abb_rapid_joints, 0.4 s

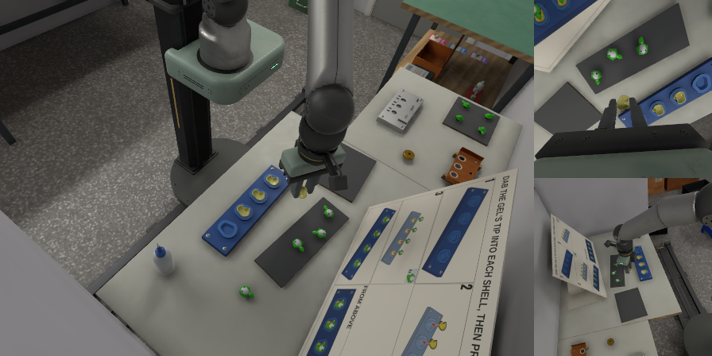R joints 9 34 -30 102 22 50 -18, 478 -271 64, 0 0 -100, -52 -85 0, 22. Torso joints 463. Base. Camera 601 -662 636, -28 52 -81, 80 59 10
MoveAbsJ [8.7,33.6,-30.4,102.2,21.6,50.0,-17.8], vmax, fine, tool0;
g_MoveTo 22.5;
Set_torso [462.6];
Set_base [0.0,0.0,0.0];

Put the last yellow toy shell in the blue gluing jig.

MoveAbsJ [10.1,37.7,-39.9,99.9,29.4,53.3,12.3], vmax, fine, tool0;
g_MoveTo 19.5;
